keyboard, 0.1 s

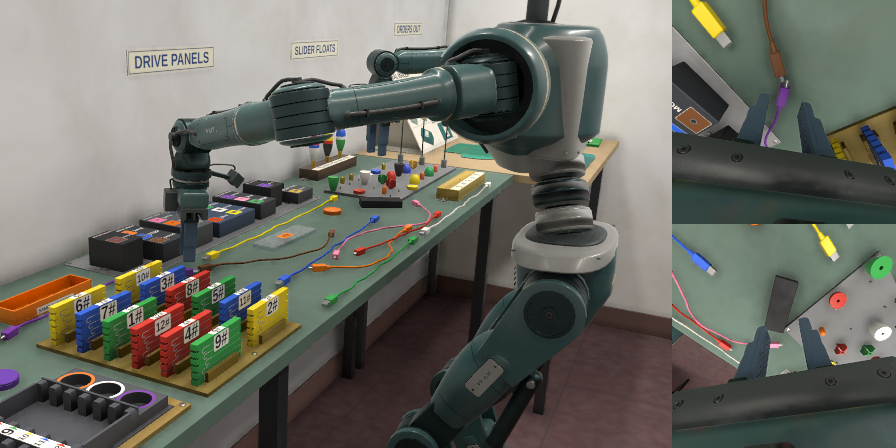R 113 337 1859, -1 100 1, -57 -1 82, 34. L -249 436 1305, -5 100 -2, 32 -1 -95, 34. Base. Camera 1282, 1 28 96, 100 -4 0

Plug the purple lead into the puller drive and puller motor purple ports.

L> f1
